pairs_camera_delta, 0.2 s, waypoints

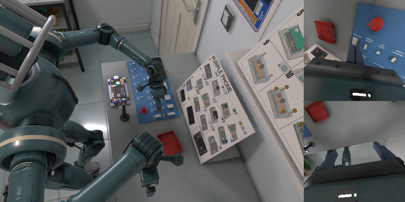R -19 230 719, -4 57 82, 22 81 -55, 110. L 34 39 1142, 10 90 43, -19 -41 89, 2. Base. Camera 1004, 4 -57 -82

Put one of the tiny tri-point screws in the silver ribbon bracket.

R: position x=+0 y=+0 z=+0 | L: position x=-32 y=-24 z=+1 rotation rx=+3.2 ry=-1.0 rz=+0.8 grip=+4 | base forward=+0 left=+0 turn_left=+0.0
